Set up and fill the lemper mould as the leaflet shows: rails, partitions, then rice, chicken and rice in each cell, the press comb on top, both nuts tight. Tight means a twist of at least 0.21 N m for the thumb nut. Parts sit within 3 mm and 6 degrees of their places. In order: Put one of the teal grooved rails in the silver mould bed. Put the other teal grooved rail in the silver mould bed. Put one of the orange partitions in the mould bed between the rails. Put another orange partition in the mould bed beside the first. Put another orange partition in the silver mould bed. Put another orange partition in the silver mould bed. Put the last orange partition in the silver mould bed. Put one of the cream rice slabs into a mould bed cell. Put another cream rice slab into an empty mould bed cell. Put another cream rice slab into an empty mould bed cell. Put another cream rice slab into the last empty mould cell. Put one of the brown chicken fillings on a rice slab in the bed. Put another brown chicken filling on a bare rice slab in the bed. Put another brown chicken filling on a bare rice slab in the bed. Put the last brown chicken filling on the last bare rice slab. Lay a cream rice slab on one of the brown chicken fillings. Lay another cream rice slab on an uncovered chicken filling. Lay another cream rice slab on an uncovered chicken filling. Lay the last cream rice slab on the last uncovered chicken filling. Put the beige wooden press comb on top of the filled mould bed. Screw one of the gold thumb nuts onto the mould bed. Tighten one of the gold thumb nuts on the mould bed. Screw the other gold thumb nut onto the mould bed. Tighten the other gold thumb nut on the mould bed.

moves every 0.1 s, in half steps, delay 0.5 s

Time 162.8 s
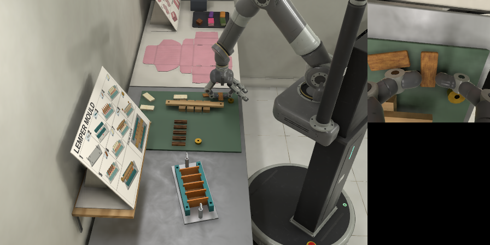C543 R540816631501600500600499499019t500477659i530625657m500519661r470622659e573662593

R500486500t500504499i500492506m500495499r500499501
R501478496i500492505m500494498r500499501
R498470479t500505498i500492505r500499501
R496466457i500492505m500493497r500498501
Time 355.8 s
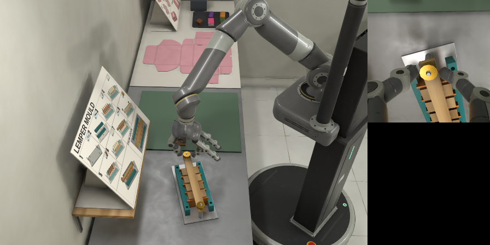C543 R497796519500600500600500506033t500471676i530624657m500527678r470624657e555678583

R501500498500588500500
R502500501500602500500t500504500m500495500
R501500502500600500500t500500501m500498499
R500498500500600500500t500502499i500498502m500494498r500498502
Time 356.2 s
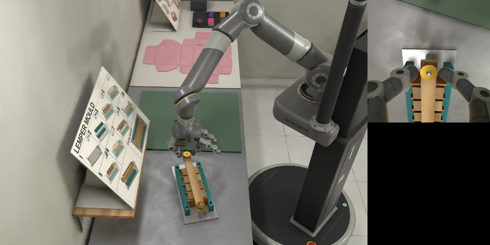C543 R496796520500600500599500516033t500471676i530624657m500527678r470624657e555679584

R500498500500602500500t500505498i500494505m500489496r500493506
R498500499500602500500t500507497i500493506m500487496
R499500502500600500500i500492506m500489497r500492506e507490483
R499500502500602500500t500506499i500492506r500492506
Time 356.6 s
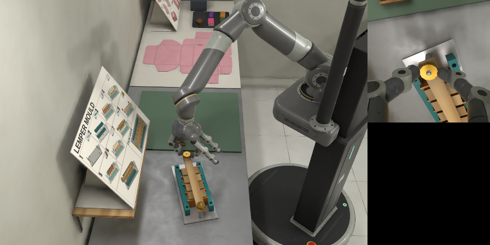C543 R497796520500600500590500456027t500474676i530624657m500524678r470624657e556676580

R499500502500604500500i500492506r500492506
R499500502500604500500i500492505r500492505
R499500502500606500500i500492505r500492505
R499500502500606500500i500492505r500492505
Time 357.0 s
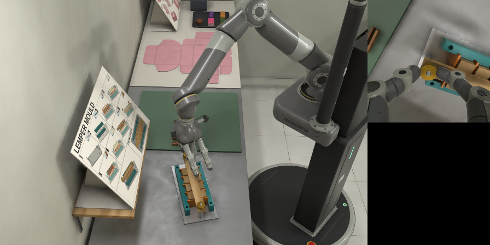C543 R497796519500600500524500403023t500475675i530618662m500522677r470618663e558673575

R499500502502606501500i500492505r500492505
R499500502502606501500i500492505r500492504
R499500502500606500500i500493504r500495502
R501500502500606500500
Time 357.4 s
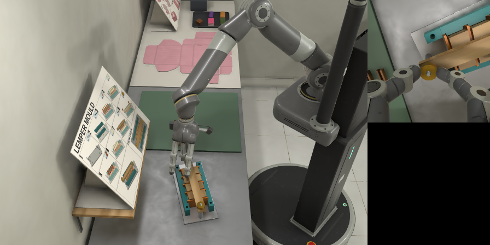C543 R497796519500600500455500411023t500476675i530609668m500522678r470609669e561670569

R501500502500606500500t500506498r500496502
R502500501499606502500
R502500501500606500500
R500500500500606500500
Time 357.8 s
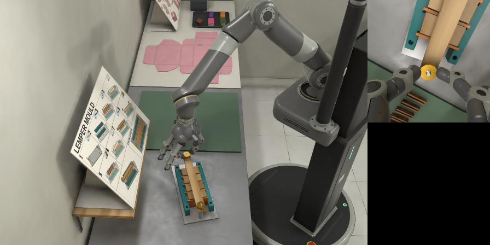C543 R496796519500600500404500472023t500475675i530600674m500522678r470599674e563668562

R499500502502604501500
R502500501502604501500
R500500500500606500500
R500500500500578500500
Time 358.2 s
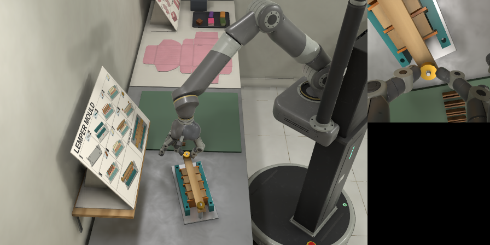C543 R496796519500600500420500559023t500475675i530597676m500522678r470595676e566667556

R500500500502534501500
hold
hold
R500500500500452500500t500504499m500494498
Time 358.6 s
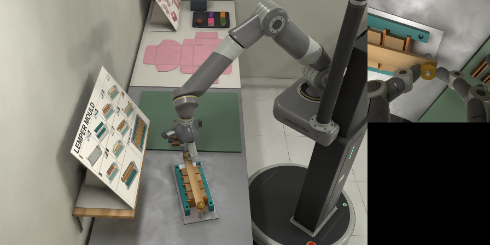C543 R496796520500600500478500597023t500475675i530597676m500521678r470595677e569666549

R500500500500406500500t500501500m500498500e487500538
R500500500498390499500t500499500m500501500
R500500500498390499500t500497500m500502500
R500500500500392500500t500496500m500503500
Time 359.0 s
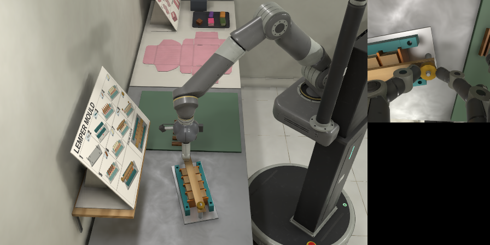C543 R496796520500600500503500600023t500475675i530597676m500521678r470595677e569666547

R502500501500392500500
R501500502500390500500
R501500502500390500500t500500499i500511494m500502500r500512493
R500500500500392500500t500501500i500516490r500517491
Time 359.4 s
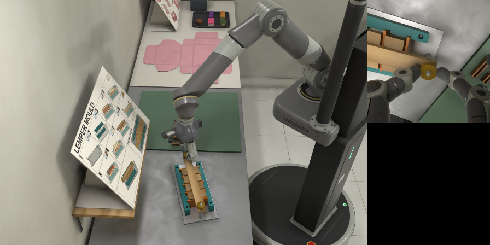C543 R496796519500600500440500580026t500474676i530597676m500523678r470595677e566667555

R500500500501392498500t500501500i500516490r500520489
R500500500501392498500t500500501i500515490r500518488
R500500500498394499500i500513490
R500500500498396499500i500510492r500505496
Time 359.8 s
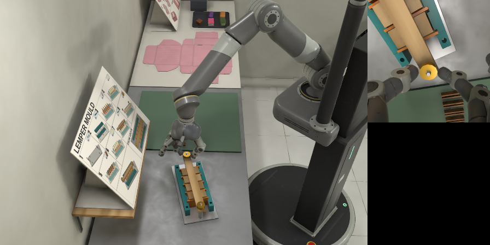C543 R496796520499600500400499509031t500471676i530597676m500525678r470595677e564668562

R500500500500398500500r500505496
R500500500500398500500r500504496
R502500501500396500500i500501499
R499500502500396500500r500504496
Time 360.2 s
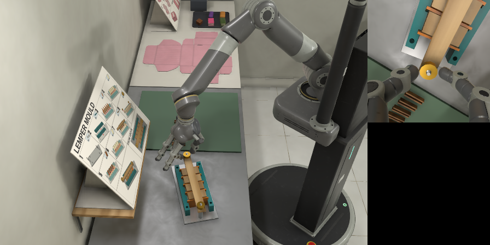C543 R496796519500600500426500432032t500471676i530617664m500527678r470617663e561670568

R500500500500398500500e485518531
R500500500500400500500
R500500500500402500500
R501500498500402500500
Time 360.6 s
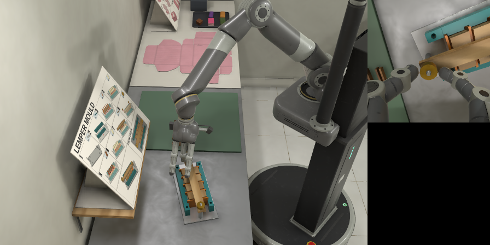C543 R496796520500600500497500400032t500471676i530624658m500527678r470621660e559672574

R502500501500400500500e484528535
R501502502500396500500r500505496e471554562
R499500502500406500500e468566566
R498500499500448500500r500503497
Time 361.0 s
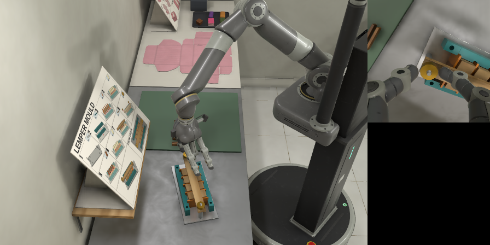C543 R496796520500600500569500427032t500471676i530624657m500527678r470621660e556676580

R501500498500486500500
hold
R500500500
R500500500500514500500t500505500m500495500
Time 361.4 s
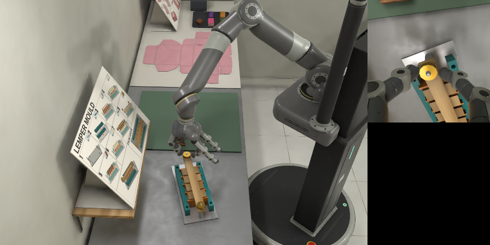C543 R497796520500600500600500504032t500471676i530624657m500527678r470624658e551686591

R502500501500554500500t500504499i500499501m500495499r500498502e517460463
R502500501500590500500t500505500i500500499m500496500r500500501e535428425
R501496498499604502500t500503499i500499500m500497499r500499501e539430416
R498496499500604500500t500505498i500496503m500493497r500497503
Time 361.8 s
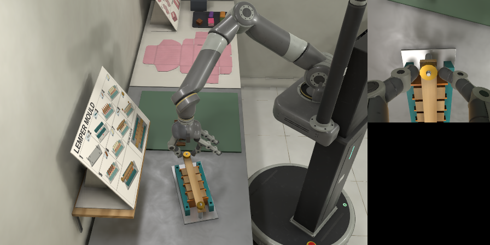C543 R496796520500600500599500511032t500471676i530624657m500527678r470625657e550687592

R499498504500604500500t500508497i500494505m500489496r500493506
R501498504500604500500i500493506r500491507
R501498502500602500500i500492506m500488496r500491507
R501498502500602500500t500507498i500492506r500492506
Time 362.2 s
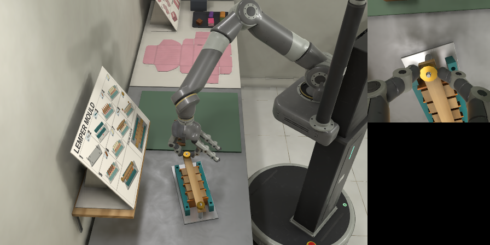C543 R497796519500600500593500464026t500474676i530623658m500523678r470625657e556676579

R501498502500604500500i500492505r500492505
R502498501500606500500i500492505r500492505
R502498501500606500500i500492505r500494504
R502500501501608498500i500492505r500493504
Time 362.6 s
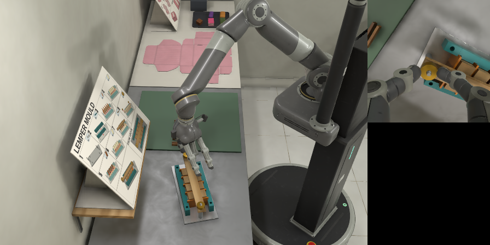C543 R496796519500600500539500408024t500475675i530618662m500523678r470616664e559672573

R502502499501590498500i500492504
R500502500502548501500i500492504r500497502
Ri500493504m500489497r500497501
hold
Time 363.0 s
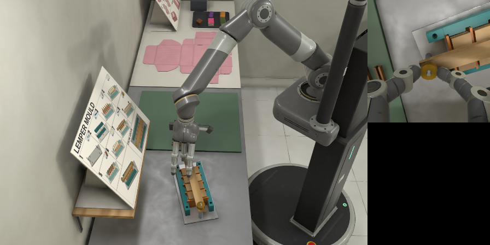C543 R496796520499600500461500408024t500475676i530608669m500523678r470607670e562669567

hold
R500502500500530500500i500498501r500497501
R501504498500554500500r500496502
R501504498500540500500
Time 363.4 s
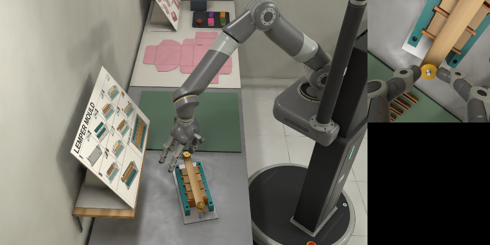C543 R496796520500600500420500440023t500476676i530599674m500522677r470602674e563669563

hold
hold
Rt500509497i500502499m500485495r500501499
Rt500517494i500505498m500474489r500504498
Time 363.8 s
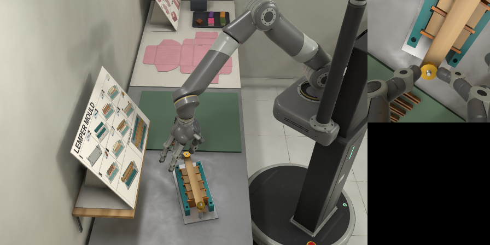C543 R496796520500600501412500452024t500476676i530595676m500523678r470598675e563668562

R502502494t500524490i500503498m500464482r500503498
Ri500500499r500501500
Rt500524490i500498501r500498501
Ri500498501m500465483
R502500492498504499500
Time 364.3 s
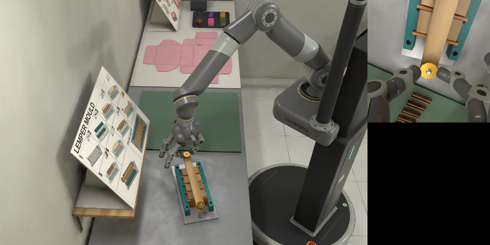C543 R496796520500600501407500462023t500476675i530595676m500522678r470595676e563668561

R502500492498516499500i500498501r500498501
R502502492499528502500
R502502492499536502500
R503500490500538500500t500522491m500467484
R501500490498538499500
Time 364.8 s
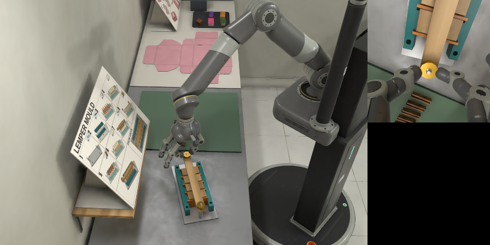C543 R496796520500600501407500463021t500477675i530596675m500521677r470596676e563668561

R501500490498536499500m500468485
R501500488500532500500
R500502487500524500500
R500502487499514502500
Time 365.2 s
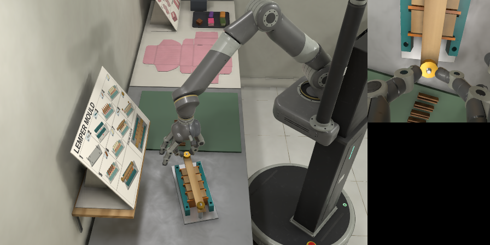C543 R496796521500600500401500483020t500477675i530595676m500520677r470595676e564667560

hold
hold
R501500498500500500500
hold
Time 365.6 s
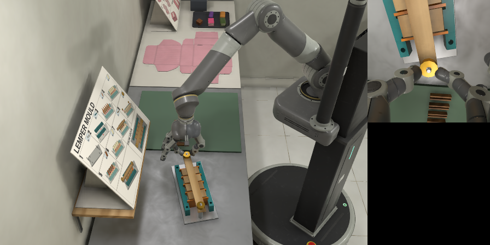C543 R497796521500600501400500507020t500477675i530595676m500520677r470595677e565667558

hold
hold
R500500500500500500500
hold
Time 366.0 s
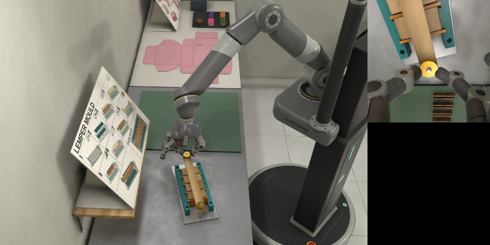C543 R497796521500600501401500510020t500477675i530595676m500520677r470595677e566667558

hold
hold
Rt500520492m500470486
Rt500510497m500485495
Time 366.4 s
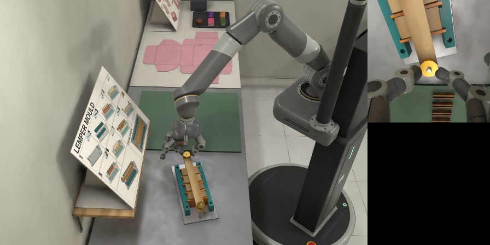C543 R497796521500600501400500509020t500477675i530595676m500520677r470595677e566667558

Rt500499500m500500501
Rt500498500m500501500
Rt500497500m500502500
Rt500497500m500503499
Rt500495500i500510495m500505500r500510495
Rt500495500i500517491m500505500r500517491
Rt500497500i500517490r500517490
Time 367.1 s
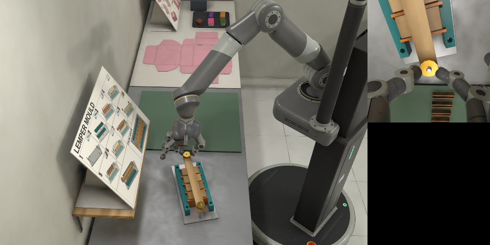C543 R497796522500600501400500509023t500476675i530595676m500522678r470595677e566667558

Ri500516489r500516489
Ri500514489r500514490
Ri500511492r500512491
Ri500507495
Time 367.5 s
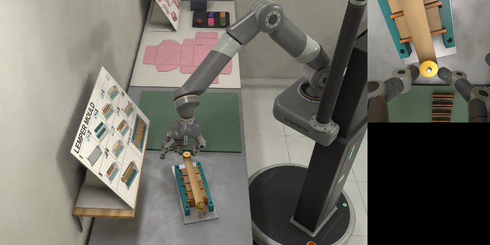C543 R497796521500600501400500510032t500471675i530603673m500526678r470603673e566667558

Ri500503497r500503497
Ri500501499
Rt500498500i500501499m500501500r500501499
R499492496500502500500t500490500i500504496m500510500r500504496
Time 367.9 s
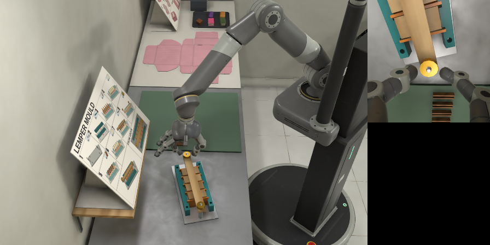C543 R497796521500600501400500510035t500470675i530621660m500528678r470621660e566667558

R499482489498504499500t500482500i500504496m500518500
R499466489t500475500m500525500r500504496
R499448496i500504496m500520500
R513434504500494500500m500512500
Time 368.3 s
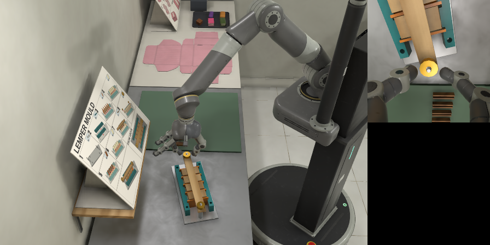C543 R497796521500600501400500510035t500470676i530622660m500528678r470621660e566667558

R536430513498484499500
R556434521498476499500t500497500
R569444527498470499500
R566460524501470498500
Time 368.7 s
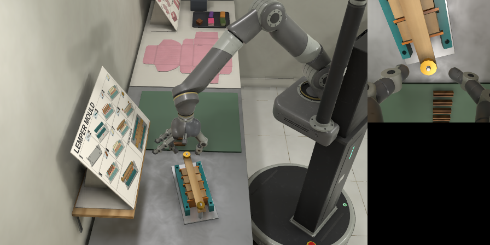C543 R496789520500600500401500512079t500449676i530622660m500551678r470622659e568664558

R555476520501474498500
R534488512501484498500
R513496506
hold
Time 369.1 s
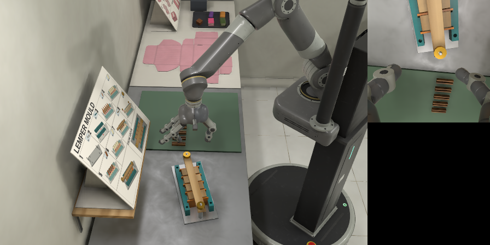C543 R509774524499600499400499492089t500443676i530622659m500555678r470622659e582653564

hold
hold
hold
hold
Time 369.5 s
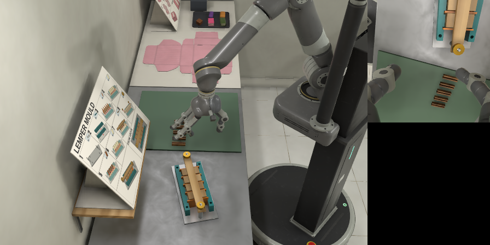C543 R515771527499600499402499482089t500443676i530622659m500555678r470622659e589649566

hold
hold
hold
hold
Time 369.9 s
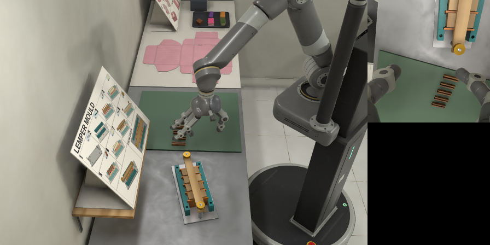C543 R515771527500600499402500482089t500443676i530622659m500555678r470622659e589649566

hold
hold
hold
hold
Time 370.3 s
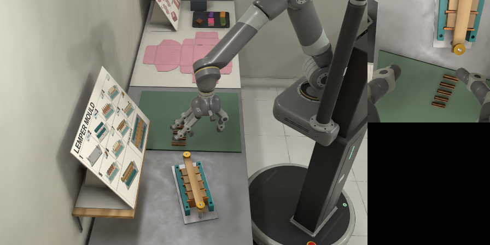C543 R515772526500600499402500482089t500443676i530622659m500555678r470622659e589649566

hold
hold
hold
hold
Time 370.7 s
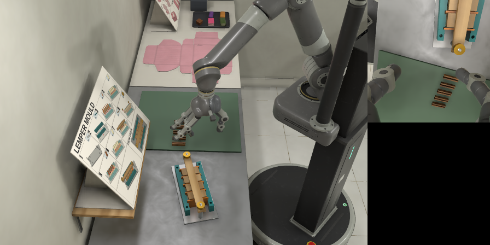C543 R515772526500600499402500482089t500443676i530622659m500555678r470622659e589649566

done
